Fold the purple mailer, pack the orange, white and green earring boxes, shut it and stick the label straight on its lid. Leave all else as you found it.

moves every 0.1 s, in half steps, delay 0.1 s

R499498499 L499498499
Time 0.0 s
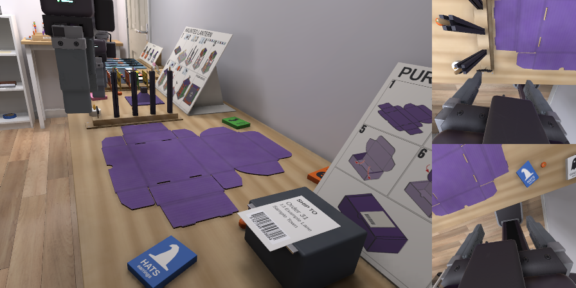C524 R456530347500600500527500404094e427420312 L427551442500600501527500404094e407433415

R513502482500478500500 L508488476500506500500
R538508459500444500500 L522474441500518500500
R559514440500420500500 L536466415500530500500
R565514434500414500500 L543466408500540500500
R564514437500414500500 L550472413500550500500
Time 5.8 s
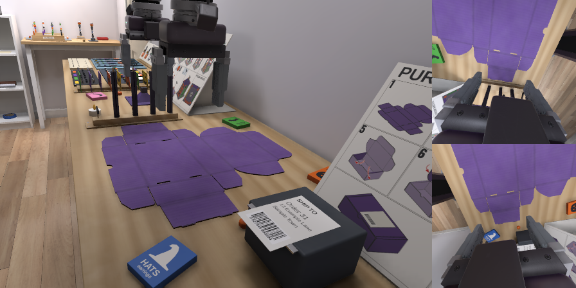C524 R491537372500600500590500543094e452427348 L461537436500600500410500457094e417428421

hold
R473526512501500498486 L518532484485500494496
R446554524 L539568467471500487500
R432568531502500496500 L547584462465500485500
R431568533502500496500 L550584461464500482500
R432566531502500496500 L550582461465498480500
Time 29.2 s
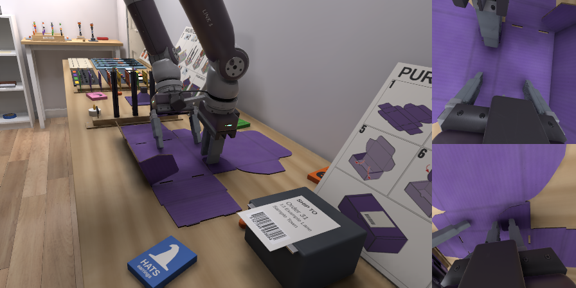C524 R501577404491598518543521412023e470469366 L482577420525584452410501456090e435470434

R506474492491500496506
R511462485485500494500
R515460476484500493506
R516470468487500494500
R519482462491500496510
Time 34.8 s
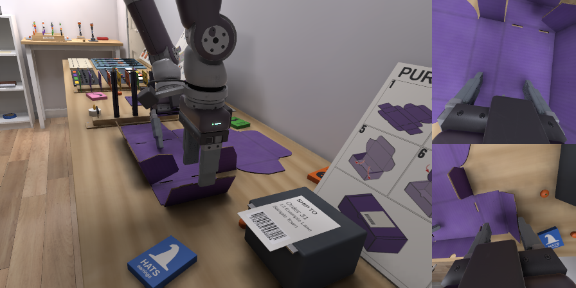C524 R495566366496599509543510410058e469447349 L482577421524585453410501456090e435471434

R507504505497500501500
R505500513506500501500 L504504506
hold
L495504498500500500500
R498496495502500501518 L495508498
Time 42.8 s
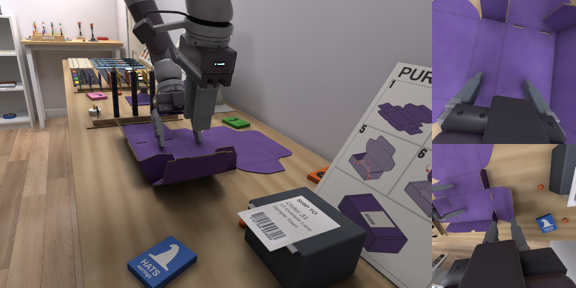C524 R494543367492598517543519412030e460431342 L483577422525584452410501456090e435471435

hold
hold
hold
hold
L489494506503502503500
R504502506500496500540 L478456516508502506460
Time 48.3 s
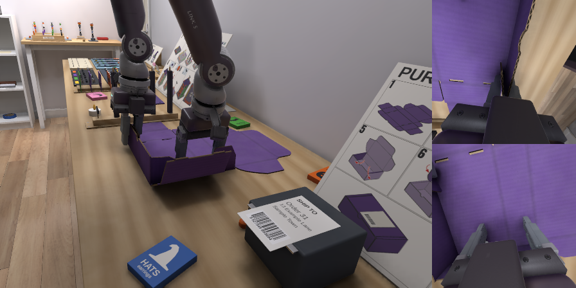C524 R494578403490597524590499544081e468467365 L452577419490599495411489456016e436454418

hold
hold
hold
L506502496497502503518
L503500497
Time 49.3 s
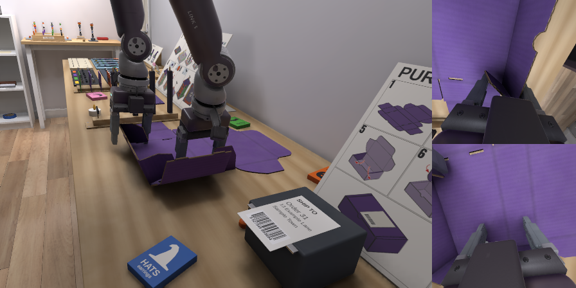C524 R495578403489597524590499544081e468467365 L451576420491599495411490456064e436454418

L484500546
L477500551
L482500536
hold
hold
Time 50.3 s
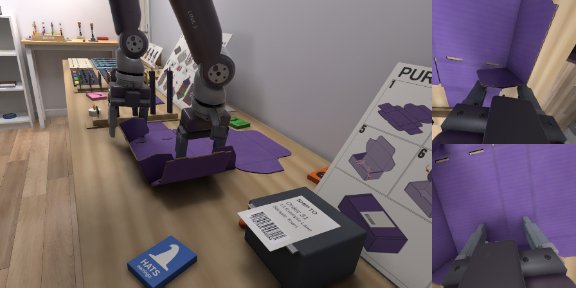C524 R495578403490597524590499543081e468467365 L447576431490599495412489454063e433453427

L562476547503406499500
L559484539503404499500
L556490531504404500500
L557494525504406500500
L556498522504406500500
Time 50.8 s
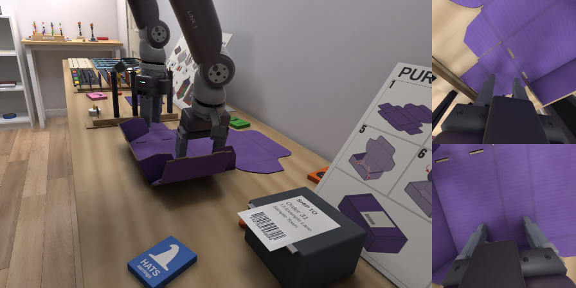C524 R495578403490597524590499543081e468467365 L461571442497600492476492403040e432454433

L562500523505408498540
L576504520503420497500
L583510515503440499500
L558524508501466498500
L522536499
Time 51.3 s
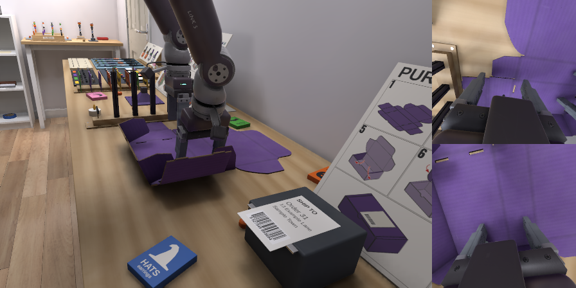C524 R495578403490597524590499543081e468467365 L479573447502600494542494410080e437461434

L504536495
L502526496
L501512498
hold
hold
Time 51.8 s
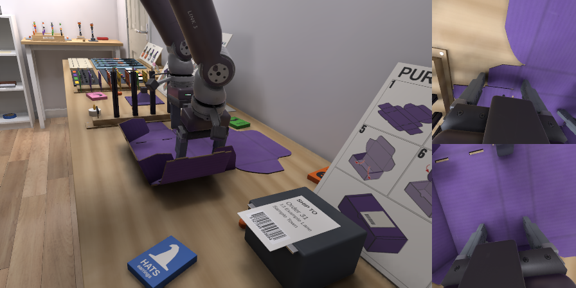C524 R495578403490597524590499543081e468467365 L481579447503600495544494411080e439468434

L501502487
L503500479
L503500479
L503500484
L502496486
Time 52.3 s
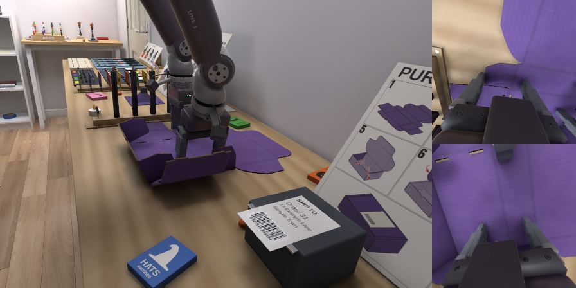C524 R495578403490597523590499543081e468467365 L481579445503600495544494410082e439468432

L502492486
L505486485497500501500
L505480485
L505476483
L505474483
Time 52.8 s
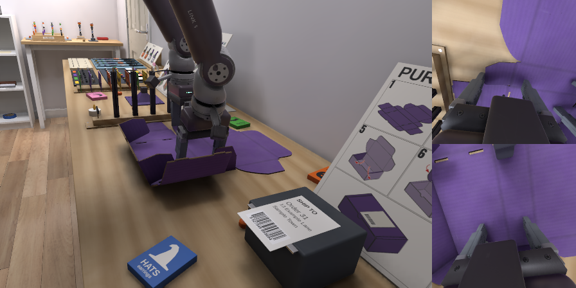C524 R495578403490597523590499543081e468467365 L481576444502600496544495410082e439466431

L507472479
L509472475
L509476474
L509480474496500498489
L508484477
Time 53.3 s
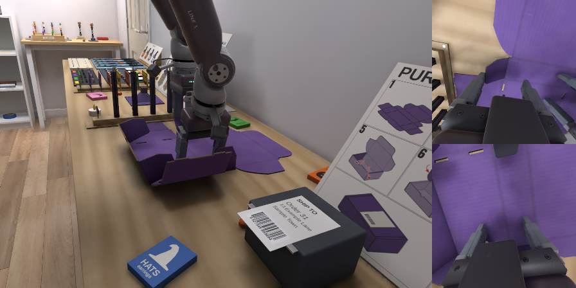C524 R495578403490597523590499543081e468467365 L483568441502600496544496410081e438460429

L506490481496500500479
L505500485
L505512485496500500487
L505516483
L506526481496502500487
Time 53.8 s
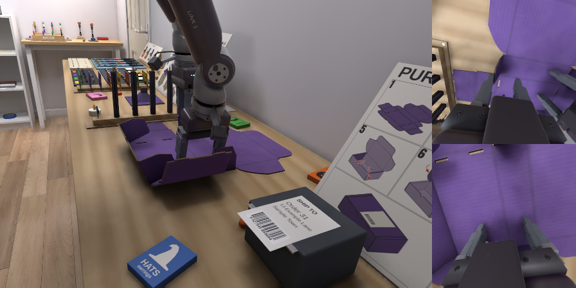C524 R495578403490597523590499543080e468468365 L484564438502600497544496410045e438457426

L509530475
L509536474494500499494
L509542474490500498500
L509548475486502496497
L505554483485502495500
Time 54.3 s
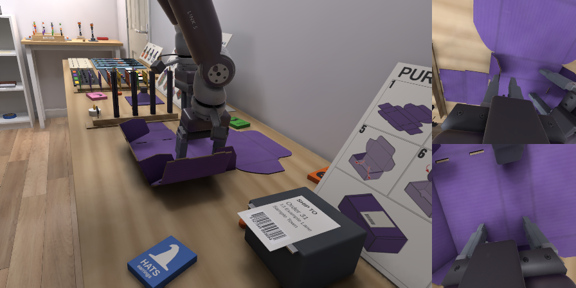C524 R495578403490596524590499543080e468468365 L488565431504600493544492411019e439459423

L502554490486500496500
L509536489487500494500
L504532486487500494500
L502522490
L501506498
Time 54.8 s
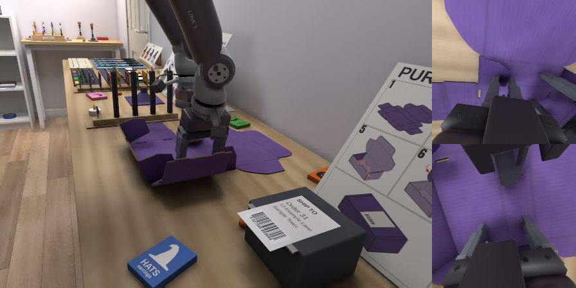C524 R495578403490597523590499543080e468467365 L489576428508598483543481412022e441468426

R497522501 L498488504504500502500
L496474509509500504507
L495462517515500506500
L491460526516500507505
L485468533513500506500
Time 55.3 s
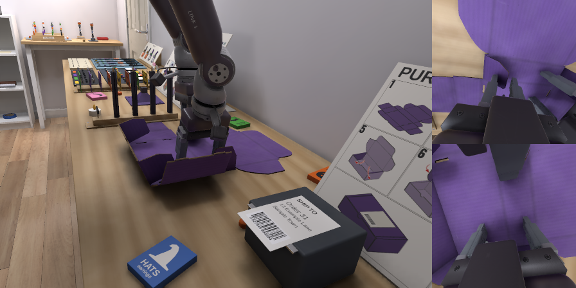C524 R495578403490597523590499543080e468467365 L488571430506599489544488411034e440464425

L483480538509500504510
L483490538
L487496536
L490500522
hold
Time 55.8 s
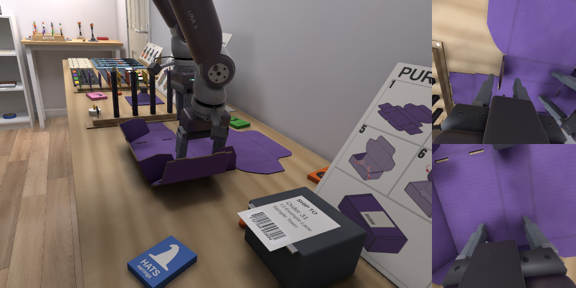C524 R495578403490597523590499543080e468467365 L484567439503600494544493410044e438459428

hold
hold
hold
hold
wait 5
R482494505501500498480 L498470505502522501531
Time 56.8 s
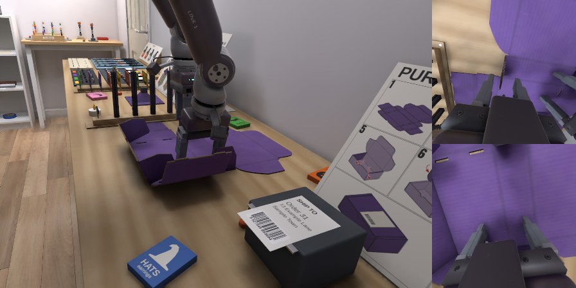C524 R495578403490597523590499543080e468467365 L483567439503600494544494410044e438459428

R463472510498500499500 L498444510502546501500
R441466520497502497500 L499450508503570499500
R421476520493502497500 L497476501503586499500
R410488521491500496500 L498492499503594499500
R418496523490500498500 L503498499503594499500
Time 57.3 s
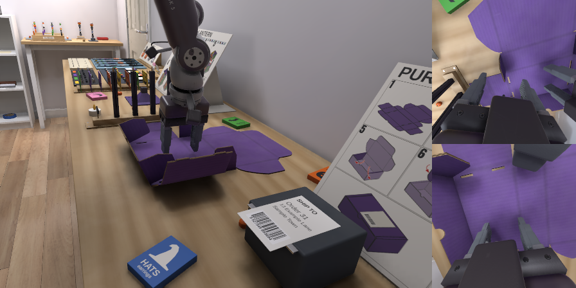C524 R483574406491598520590499543060e461459369 L483559441501600496500496400075e436453428

R448514514 L504502500503596499500
R481532505e502524521 L504504500503594497500e503508497
R498540499 L505504498503594497500
R499536497 L505506498503590497500
R499522497 L499526497503558499500
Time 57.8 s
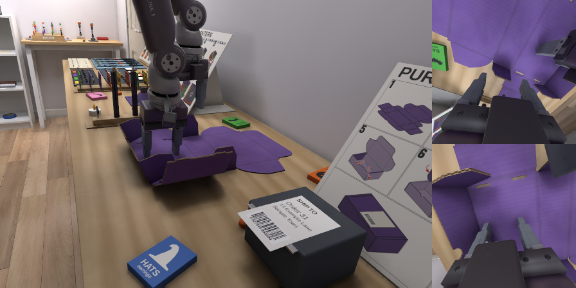C524 R472579409492598516590500543059e455460376 L485560441500600499419499441075e437455427

L498548499
L500560500
L500558500
L498536499
hold
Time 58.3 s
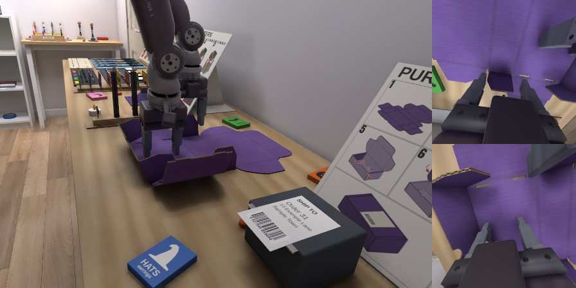C524 R472579409493598516590500543059e455461376 L484571441500600500410500456075e439463427

hold
hold
hold
L501498498
L497498497
L493498495
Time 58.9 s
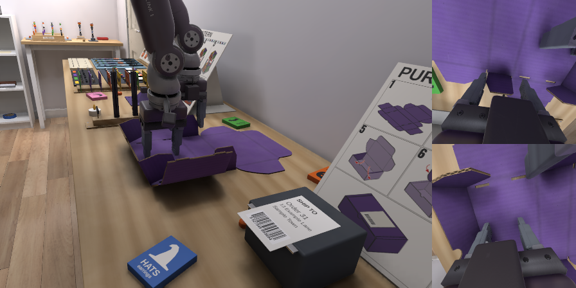C524 R472579409493598516590500543059e455461376 L484572441500600500410500456075e440464427

L492498494
L489494495499500502500
L489492495
L485488494
L482486492
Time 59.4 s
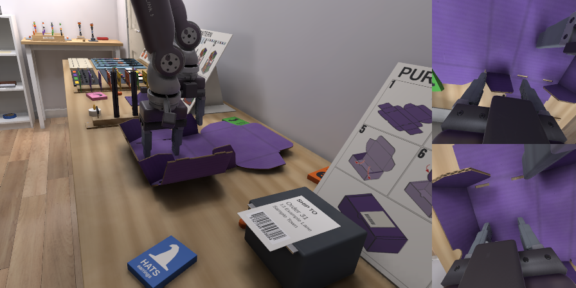C524 R472579409493598516590500543059e455461376 L483570440501600501410501456076e439462426

L476482490497500507500
L469482486495500511500
L464482482493500516500
L459484480491500520500
L456490481490500522500
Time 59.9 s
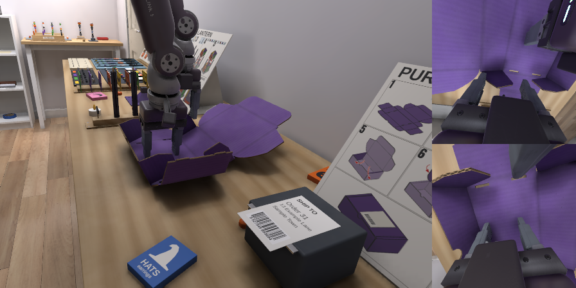C524 R472579409493598516590500543059e455461376 L479565438497600499410497456076e437456426

L454498480491500520500
L454506480493500516500
L454514480494498513500
L457520483495498511500
L461524485495500511503
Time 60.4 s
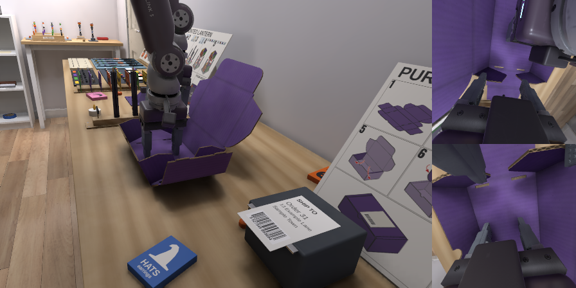C524 R472579409493598516590499543059e455461376 L470561433488599494411487456075e435452425

L468524488
L472524490495500511500
L474522491
L476520490496498509509
L481520494502498496500
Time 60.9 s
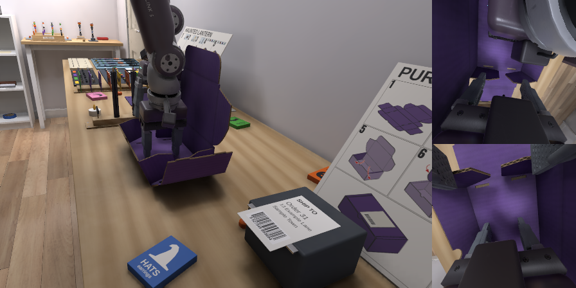C524 R472579409493598516590499543059e456461376 L464563430486599493411484457077e434450424

L490526498506500485500
L497522501506500487500
L499522502502500496489
L499524502502500496500
L501522503502500496488
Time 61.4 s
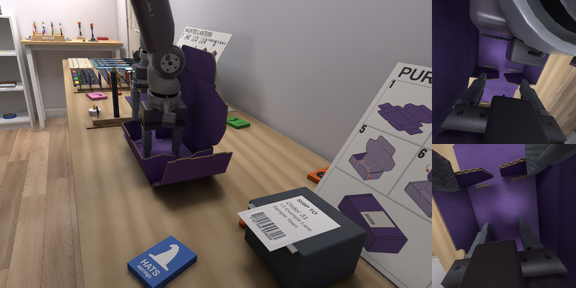C524 R472579409493598516590500543059e456461376 L464564430495600497410495456074e432448422

L500522500502500496500
L504518502502500495486
hold
hold
hold
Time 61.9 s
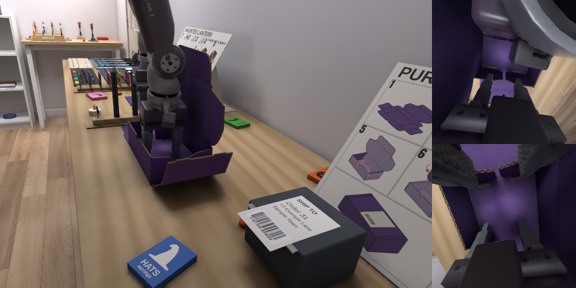C524 R472579409493598516590499543059e455461376 L465565431500600500410500456047e432448422

R500478496499500502481
R501436492499500502461
R509402489502506501500
R510400476499518502500 L496514498
R519412456497540507500
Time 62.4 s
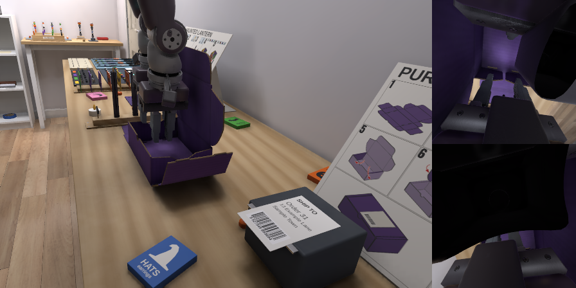C524 R473565407493598516592500540020e454451373 L465565431500600500410500456047e432448422

R529426439493560510500
R538438425493572512500
R540444419493578512480
R539456417491584511500
R536468418491586511500
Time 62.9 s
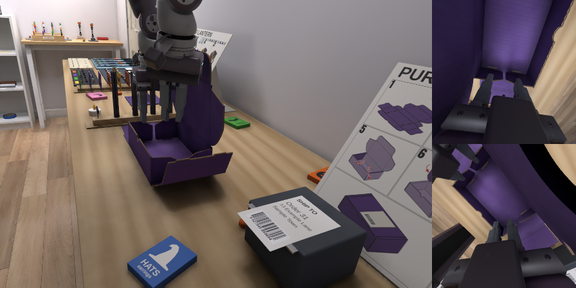C524 R480549392493598516599508491018e455435359 L465565431500600500410500456047e432448422

R534480419490588513500
R534488419490588513500
R535490421491588511500
R530492426493582512500
R519494452494554508500
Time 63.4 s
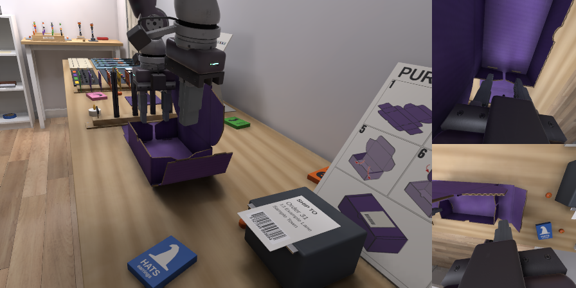C524 R491544370494599514557515419000e459431346 L465565431500600500410500456047e432448422

R507498479
hold
hold
L496514500499500502500
hold
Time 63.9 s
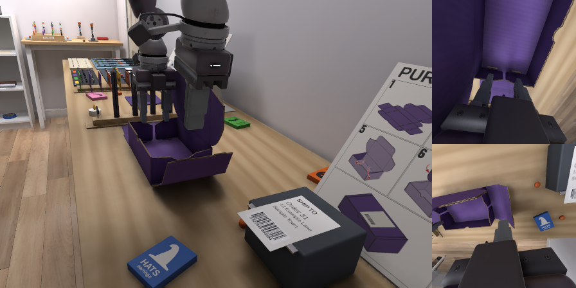C524 R493544365493599513543514411000e460430343 L465565431500600500410500456047e432448422

hold
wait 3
R496498500
hold
hold
hold
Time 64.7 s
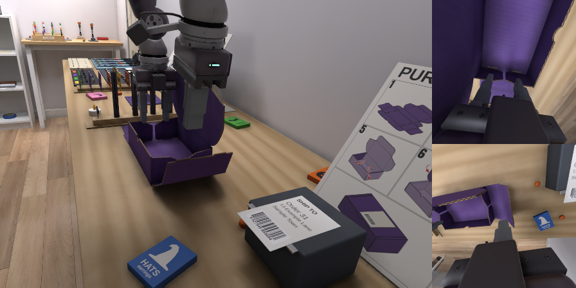C524 R492544365493599513543514411000e460430343 L465565431500600500410500456047e432448422

R514510463507502503500
R525524432513502506500
R521544443513500506500
R507560479507500503500
R498566504507500503500
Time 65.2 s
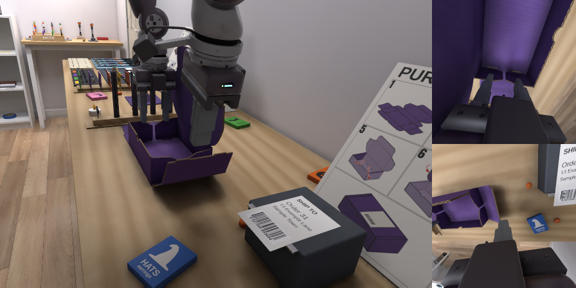C524 R496548356490598520542522412000e466434336 L465565431500600500410500456047e432448422

R493558510512500503520 L496514500
R488532521517500505500
R484508532524502510532
R484498537529502513500
R485500535533500515521
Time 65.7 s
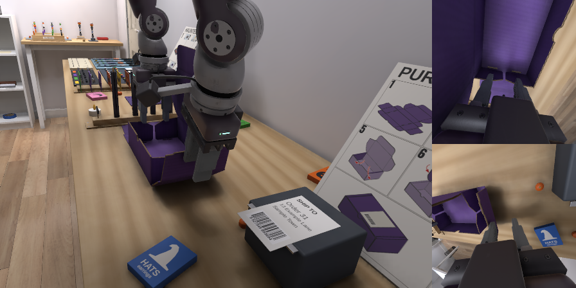C524 R495560358486595529541533415035e472445334 L465565431500600500410500456047e432448422

R484506537535500515500
R481512544535500515504
R479514548530500511500
R476516549523502508492
R477514547511502505500
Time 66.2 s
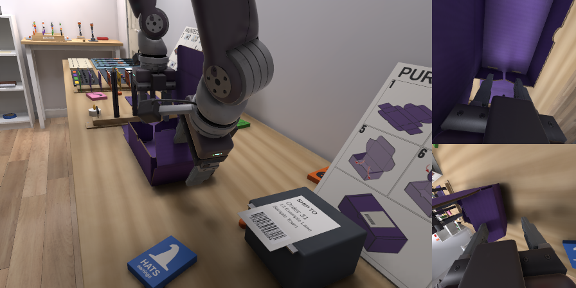C524 R490562369473578557533563430074e477454332 L465565431500600500410500456047e432448422

R479510543504500502495
R481504538
R482504536498500499497
R483504534493500497500
R484504532487498494494
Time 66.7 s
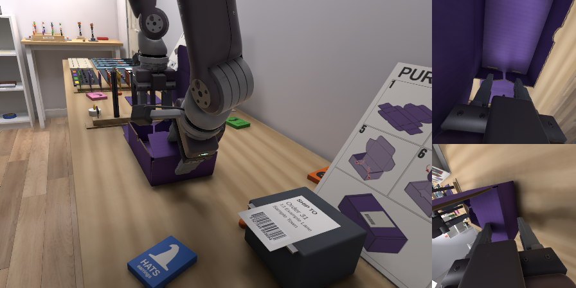C524 R485564380472574561531567433058e476458338 L465565431500600500410500456047e432448422

R487510525476498490500
R491516516465500485491
R495520507455500482500
R497520501452498481490
R502520496454498480489
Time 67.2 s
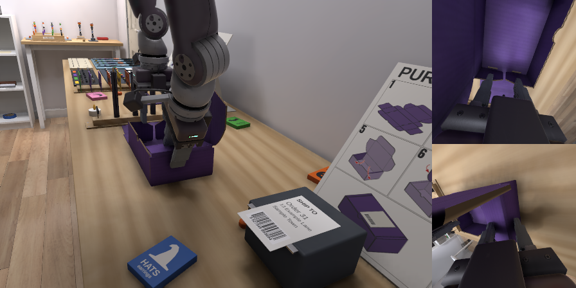C524 R482567385480589541538545419043e470452350 L465565431500600501410501456047e432448422

R502516495457500479490
R503514493459500480491
R504512495460500482490
R506506492467500485489
R507506490475500487491
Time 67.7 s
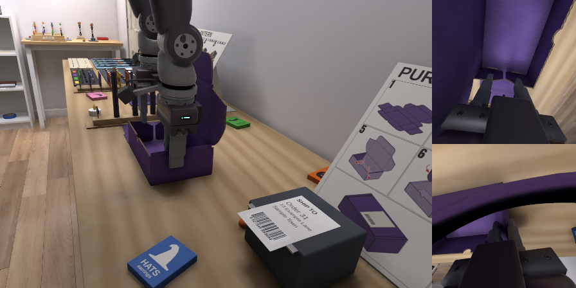C524 R483570383497600504543504410019e463449364 L465565431500600500410501456047e432447422

R507506490473500488500
R504508491471500487500
R503508493478500490500
hold
hold
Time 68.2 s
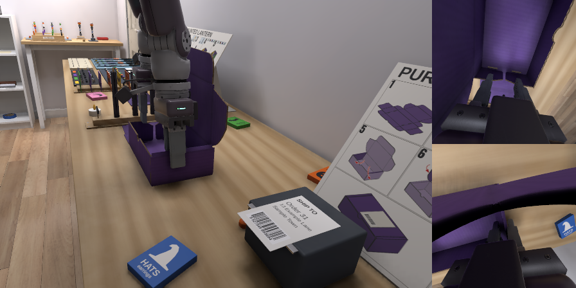C524 R484571381508598484542482411018e459451371 L465565431501600500410501456048e432448422

hold
hold
hold
hold
hold
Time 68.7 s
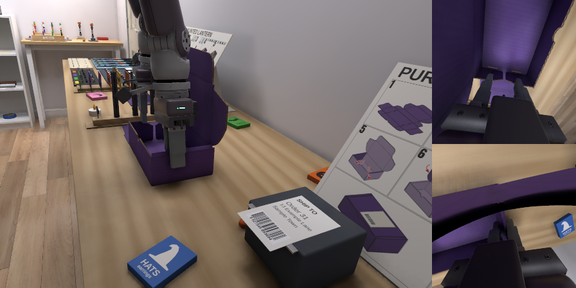C524 R484571381508598483542481411018e458451371 L465565431501600500410501456048e432448422

hold
R500504500505500504510
R500506500515500506500
R501518498515502506492
R501528498511502505486
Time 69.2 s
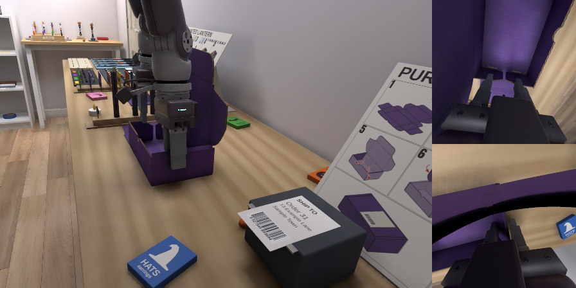C524 R484571382506599488543487411028e460451370 L465565431501600500410501456048e432448422

R500528496499500502500
R500528496486500496491
R500524496481502494500
R500524496480502491500
hold
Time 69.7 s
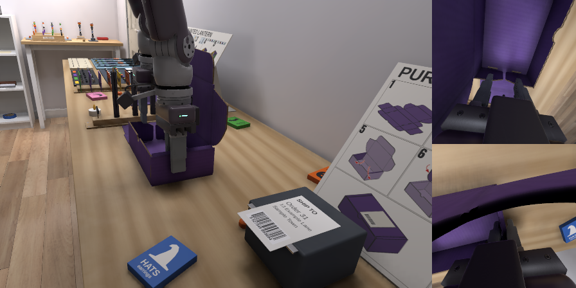C524 R484573381505599489543488410016e461453370 L465565431501600501410501456048e432448422

hold
R498524499
hold
hold
R498524499494500499504
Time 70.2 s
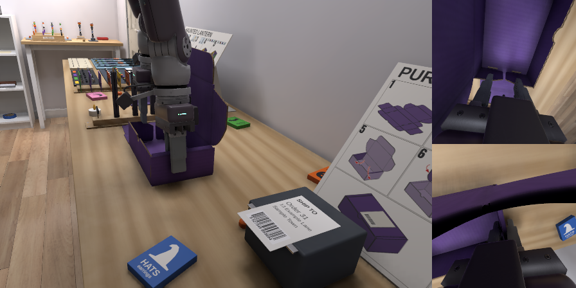C524 R484573381508598484542482411017e459453371 L465565431501600501410501456048e432448422

hold
hold
hold
hold
R498524499496502500512
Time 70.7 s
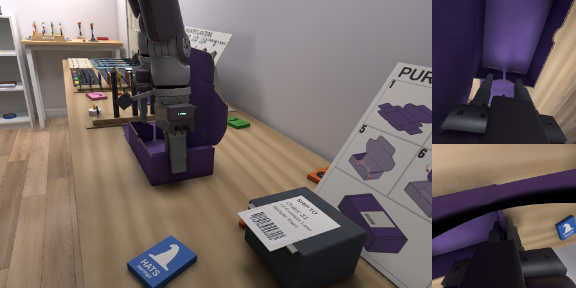C524 R484573381509598483542481411017e459454371 L465565431501600501410501456048e432448422

hold
R503504499
hold
R501488498500500500497
R499472502
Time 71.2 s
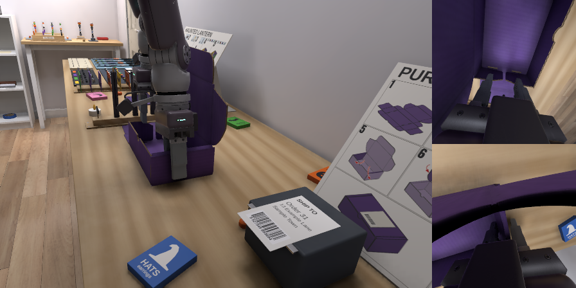C524 R484576381508598482542480411029e460456373 L465565431501600500410501456048e432448422

R499466502
R498478499
hold
hold
hold
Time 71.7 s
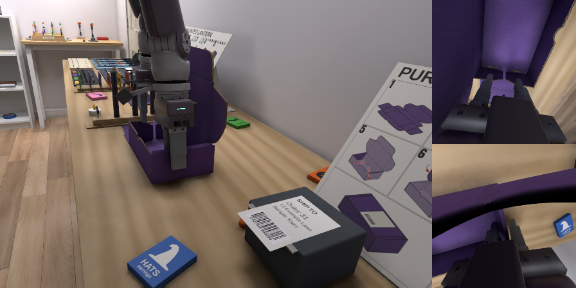C524 R484571381508598482542480411026e458452371 L465565431501600500410501456048e432447422

hold
R503496493487494494508
R507490488475486487532
R511486485467478481500
R514482489463468479519
R518480495466450478500
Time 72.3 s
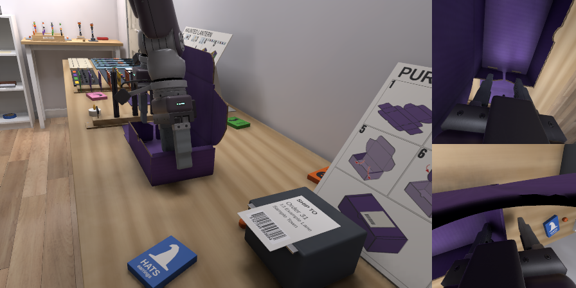C524 R485569379518594469547465419059e455453375 L465565431501600500410501456048e432447422

R518480504471430481508
R516486514476414485500
R514492524479404493500e477492512 Le504512502
R504500526484400502500e490488498
R496506524487402510496e502486486
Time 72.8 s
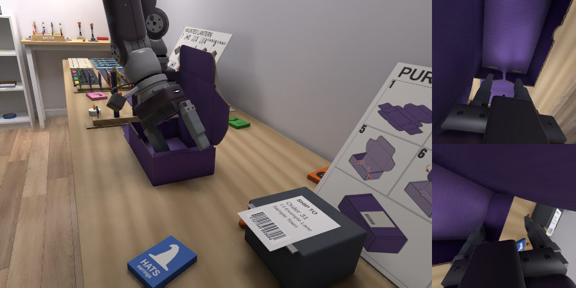C524 R490565382553580473575441471086e447453380 L465565431501600500410501456048e432448422

R492516514490430517500
R493520501494462524500
R494520493494482524500
R495516491496492518500
R497514492498496510500
